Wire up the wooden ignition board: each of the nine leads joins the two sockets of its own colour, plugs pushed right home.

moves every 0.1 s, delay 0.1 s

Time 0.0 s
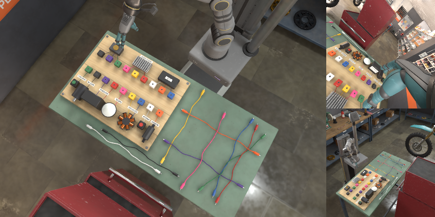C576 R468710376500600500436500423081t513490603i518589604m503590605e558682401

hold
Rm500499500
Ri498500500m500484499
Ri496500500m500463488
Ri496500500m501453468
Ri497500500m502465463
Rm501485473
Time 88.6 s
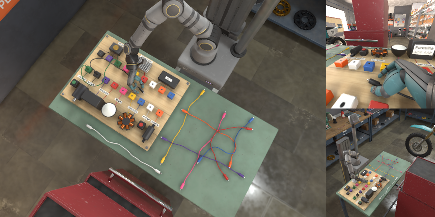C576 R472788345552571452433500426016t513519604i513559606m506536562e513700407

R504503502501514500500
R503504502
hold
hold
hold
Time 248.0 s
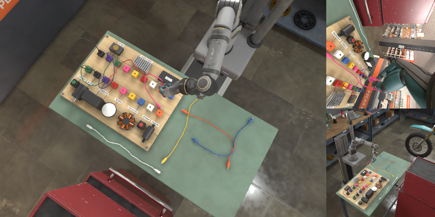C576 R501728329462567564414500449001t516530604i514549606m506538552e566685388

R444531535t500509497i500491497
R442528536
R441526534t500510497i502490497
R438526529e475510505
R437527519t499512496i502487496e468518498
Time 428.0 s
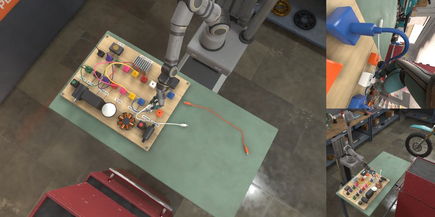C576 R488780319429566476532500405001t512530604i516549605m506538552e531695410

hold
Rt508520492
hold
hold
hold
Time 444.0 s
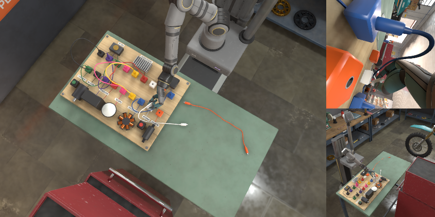C576 R486781320422552465532485407000t510531603i515549604m506538553e523702415

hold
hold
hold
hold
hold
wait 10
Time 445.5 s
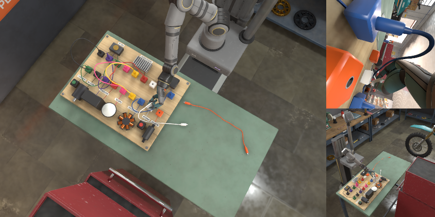C576 R486781320422552465532485407000t510530603i515549604m506538553e523702415

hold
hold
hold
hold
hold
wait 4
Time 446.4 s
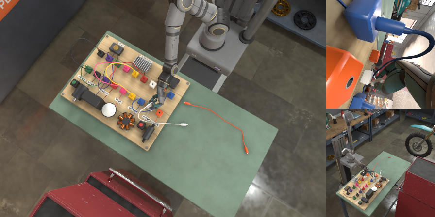C576 R486781320422552465532485407001t510530603i515549604m506538553e523702415

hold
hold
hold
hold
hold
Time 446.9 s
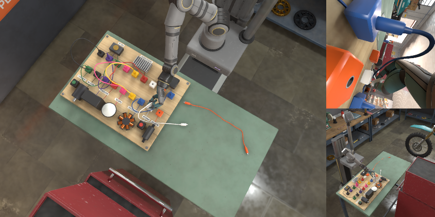C576 R486781320422552465532485407001t510530603i515549604m506538553e523702415

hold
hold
R500496500
R500490500
R500481500
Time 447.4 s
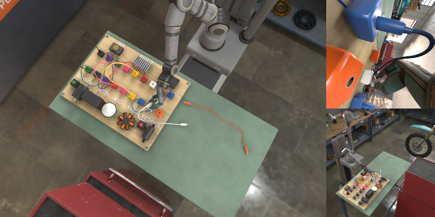C576 R486781320422552465533485407001t510530603i515549604m506538553e523702415

R500472499500500498500
R503460498502501493500
R510454497505503488500
R527459493508504482500
R544471489509505479500
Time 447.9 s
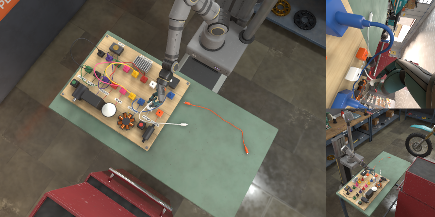C576 R487770320425557466531485406001t511530604i515549604m506538553e531694417

R558484485509505477500
R564492483509505477500
R565496483509505476500
R565497483509505476500
R565497483508504476500
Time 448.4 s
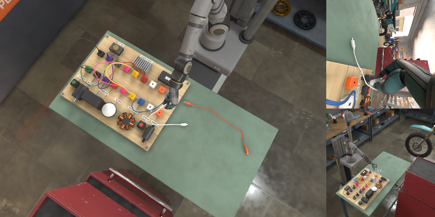C576 R508763315444581479520489403001t511530604i515549604m506538553e551683410

R565496484507504476500
R565496484506504476500e514499491
R565498484506504475500e503501493
R564499484506504475500e494503492
R564500484506504475500e488505490
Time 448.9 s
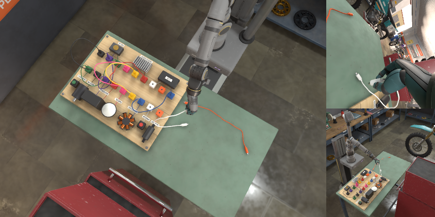C576 R535763308473596489511492401001t512530604i515549604m506538553e562681404

R564499484505504475500e484507488
R564499484505504475500e480509487
R564499484504504475500e478511484
R564499484504504475500e476513482
R564500484503504474500
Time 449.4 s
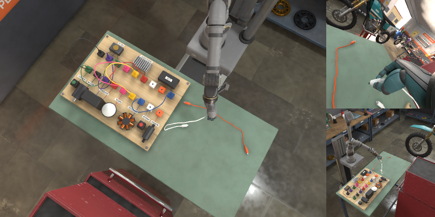C576 R561763301506600497504496400001t512530604i515549604m506538553e556684400

R564500485502504474500
R564500485502504474500
R564501485501504474500
R564501485501504474500
R561502486500504475500e489522470
